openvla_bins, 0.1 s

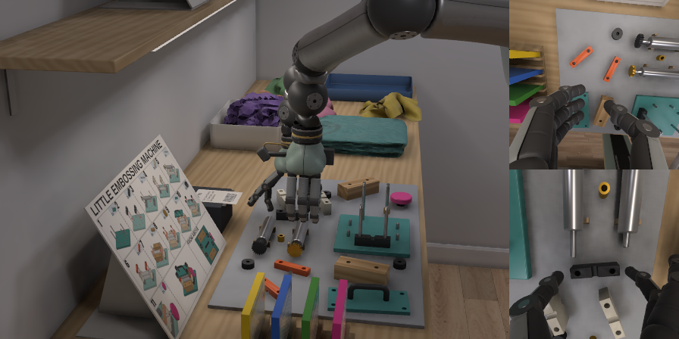R 95 90 1799, 0 98 18, -100 -1 7, 93, tips 0 -56 145, 23 102 129, 0 55 146, -23 103 129. L 101 81 1449, 0 94 35, 19 -34 92, 28, tips 0 24 145, 23 -22 147, 0 -22 147, -23 -22 147. Base. Camera 765, -1 -94 -35

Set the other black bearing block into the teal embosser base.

128 130 129 128 128 128 179 128 130 128 128 128 128 128 125 128 128 128 128 128 128 128 128 128 128 56 128 128 128 128 128 128 128 128 128 128 128 128 128 128 128
